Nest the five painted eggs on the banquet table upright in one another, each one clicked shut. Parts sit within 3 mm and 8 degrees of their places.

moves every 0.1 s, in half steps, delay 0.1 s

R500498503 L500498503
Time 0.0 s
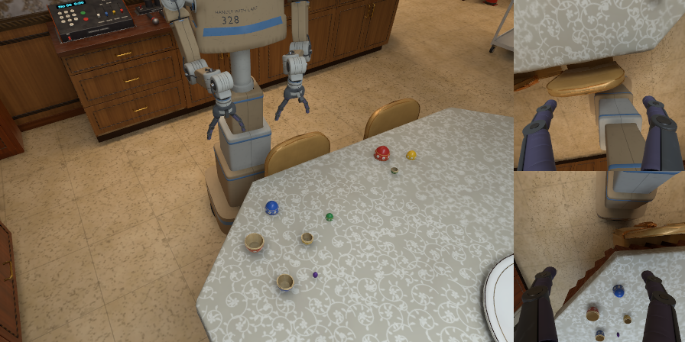C546 R467728530500600500594500535126t500426646i500574647e434690586 L538732567500600500407500464126t500575646i500426647e547690631

L501498502499502498500
R500496503 L504500499499508496500
L511504494497520490500
L520510487495534484500
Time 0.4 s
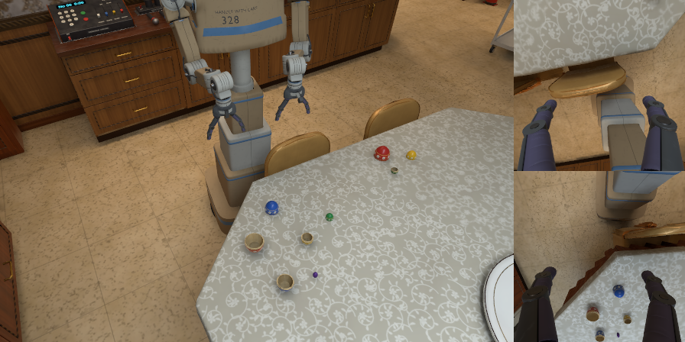C546 R467728530500600500594500535126t500426646i500574647e434690586 L539733567502600500405502469126t500575646i500426647e547690631

L527516480495548476500
L536520475494562469500
L543524470497574462500
L550526467502586456500
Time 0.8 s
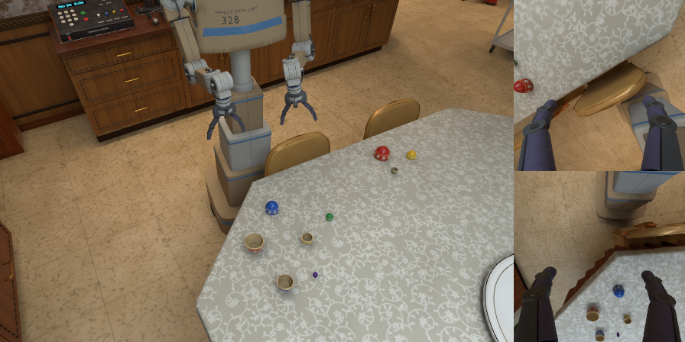C546 R467728530500600500594500535126t500426646i500574647e434690586 L546737561521597492403522509126t500575646i500426647e551690630

L555528464508596451500e534486489
L562532463515604444500e536486491
L571536464523612438500e539486496
L574542469534618432500e544486499
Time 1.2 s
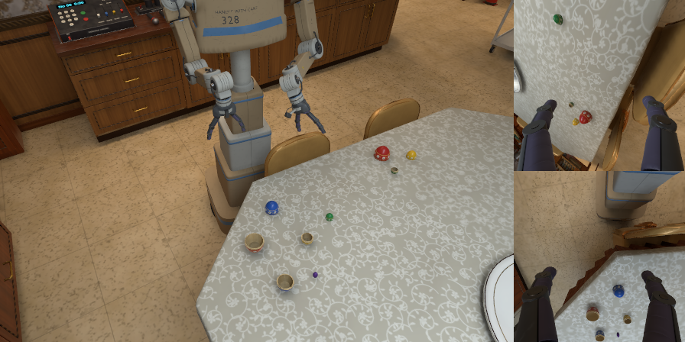C546 R467728530500600500594500535126t500426646i500574647e434690586 L560744552546585475450548572126t500575646i500426647e558687629

L580544477545620426500e547484500
L592548489554618425500e548484501
L603552501564618422500e551480504
L612554516571612422500e550478507
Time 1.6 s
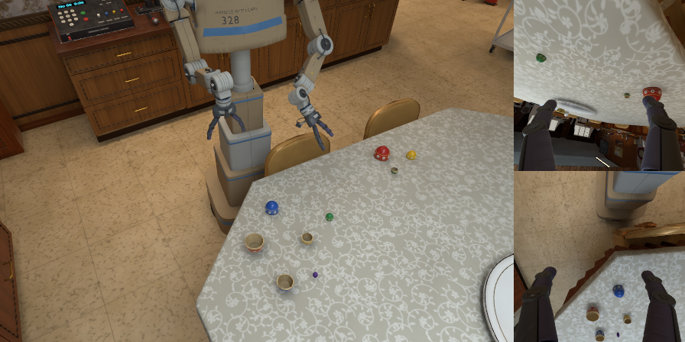C546 R467728530500600500594500535126t500426646i500574647e434690586 L579755547557568455550515586126t500575646i500426647e569684628

L625552534577608422500e552478509
L636546551581602424500e551474512
L649538566585598426500e548472511
L654526579587588432500e545474514
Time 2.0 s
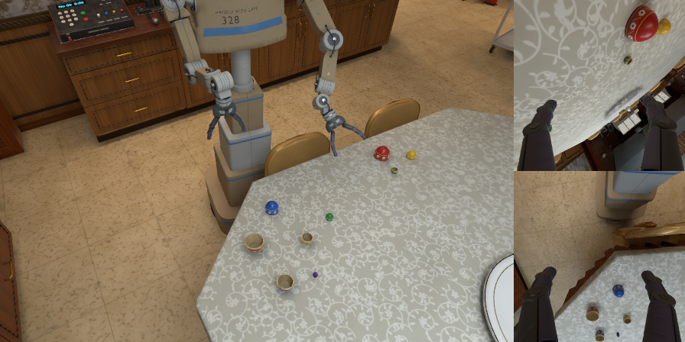C546 R468728530500600500594500535126t500426646i500574647e434690586 L608766555556564448579440511126t500575646i500426647e580679631

L658514591588582437500e542474513
L657500600586574445500e540474513
L644486602581562454500e535476514
L636474605577556460500e531478514
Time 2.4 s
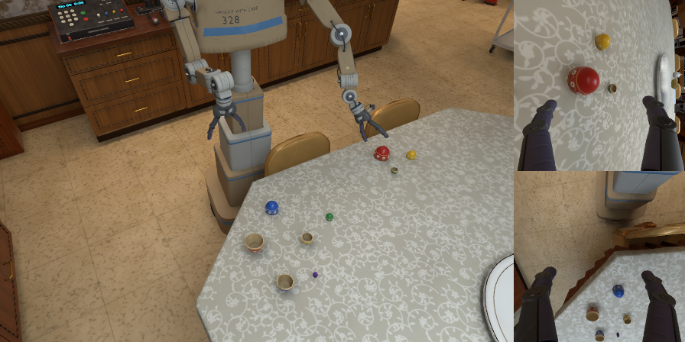C546 R468728530500600500594500535126t500426646i500574647e434690586 L643769575558570458529434430126t500575646i500426647e590673634

L620464600569546468500e525480514
L606458595562540473500
L587458582553532480500
L570460570545524486500
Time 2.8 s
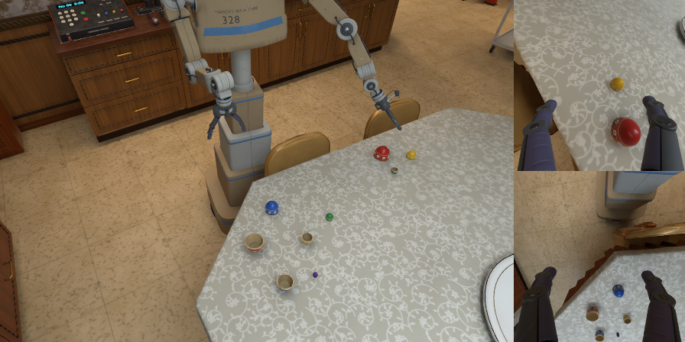C546 R468728530500600500594500535126t500426646i500574647e434690586 L669763597562574474488476404126t500575646i500426647e598667639

L551464554534518489500
L529474538524512492500
L514482525512506496500
hold
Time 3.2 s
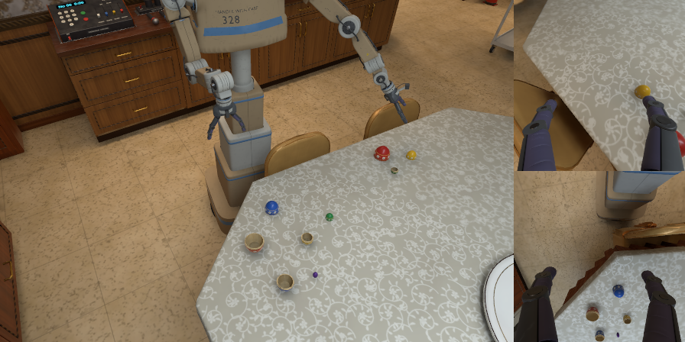C546 R468728530500600500594500535126t500426646i500574647e434690586 L680758607565574483475499403126t500575646i500426647e600665640

hold
hold
hold
hold
L497490502t500499500i500501500
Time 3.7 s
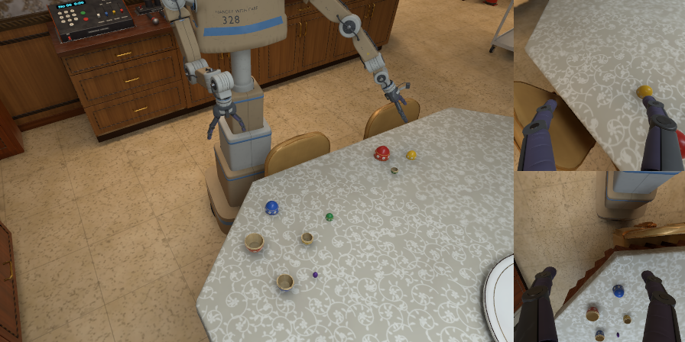C546 R468728530500600500594500535126t500426646i500574647e434690586 L680757608565574483475500403126t500575646i500426647e601664641

L497470502501500502500t500488500i500512500
L495446504502500503500e545430516
L495422504502502506500t500489500i500511500e554412535
L493404500502504509500t500493499i500510499e549414548
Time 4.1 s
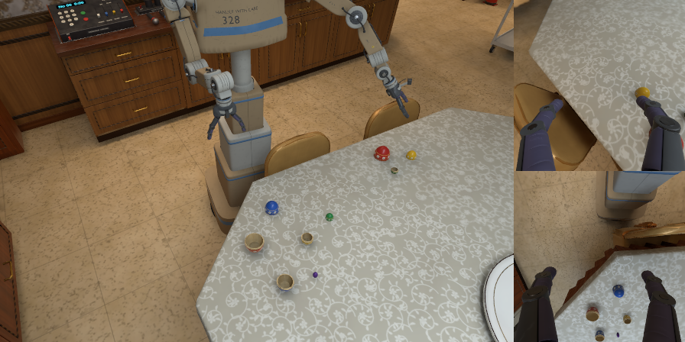C546 R468728530500600500594500535126t500426646i500574647e434690586 L680750608563576484475500403110t500564646i500437647e606656642

L491394502503502510500t500494500i500511500e538422557
L487392500503502510500t500495500i500511500e526436555
L478394497504504509500t500494500i500512500e517444550
L468398497504502509500t500493500i500512500e512450539
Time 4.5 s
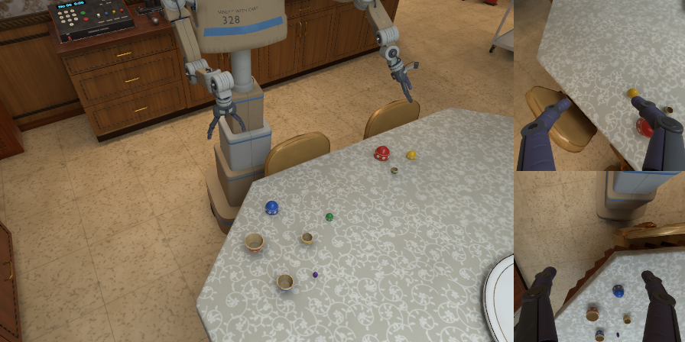C546 R468728530500600500594500535126t500426646i500574647e434690586 L678729607558580484473500404091t500556646i500449647e615638655

L465398496503502510500t500492500i500512500e507454530
L468400497503502510500t500492500i500512500e503458518
L472402499504502509500t500492500i500512500e500460507
L474408499504500509500t500492500i500512500
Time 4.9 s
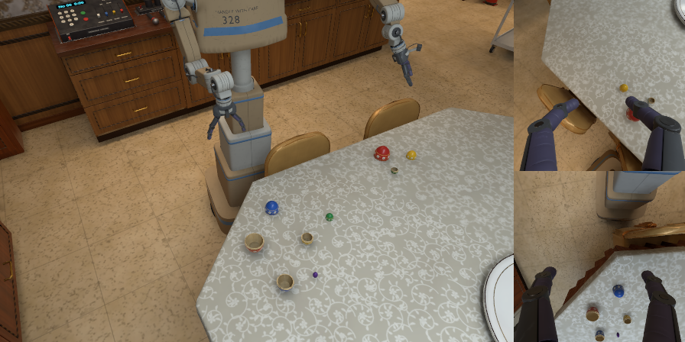C546 R468728530500600500594500535126t500426646i500574647e434690586 L671707606552584484471500404068t500547646i500462647e617628664

L483426500503500508500t500492500i500512500
L488446501t500489500i500505500
L492470503t500488500i500505500
L495488504501498502500t500488500i500504500
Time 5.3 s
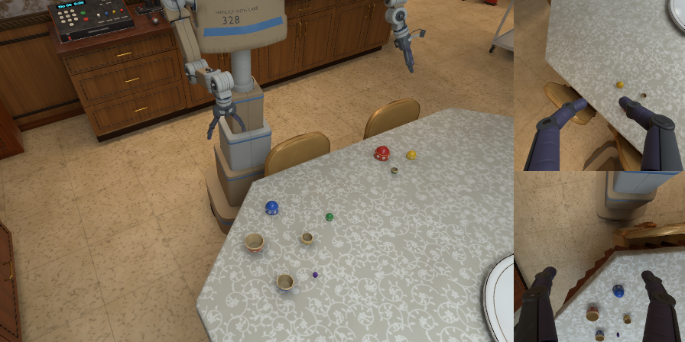C546 R468728530500600500594500535126t500426646i500574647e434690586 L668694606548586485470500405046t500536646i500474647e617622666

Lt500498500i500502500
Lt500492498i500515496
Lt500495500i500501500
Lt500491498i500510497
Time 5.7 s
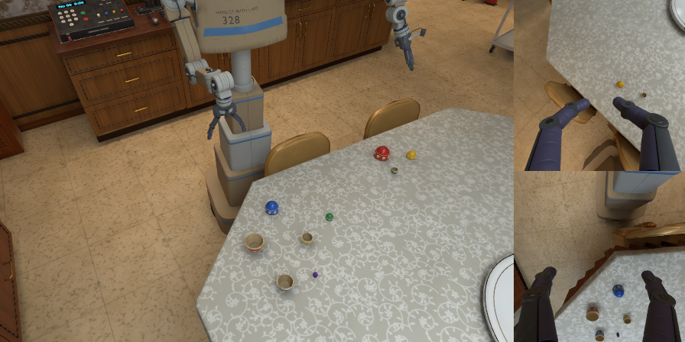C546 R468728530500600500594500535126t500426646i500574647e434690586 L668693606548587485471500404029t500527645i500481645e617621666

L494496502t500499501i500494502
L492494503i500495501
Lt500502501
hold
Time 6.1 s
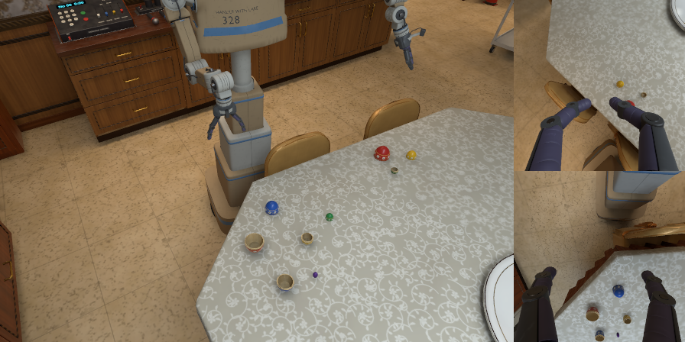C546 R468728530500600500594500535126t500426646i500574647e434690586 L668693606548587486471500404028t500523646i500479646e617621666

hold
hold
B500496499
B500485497
B501472494
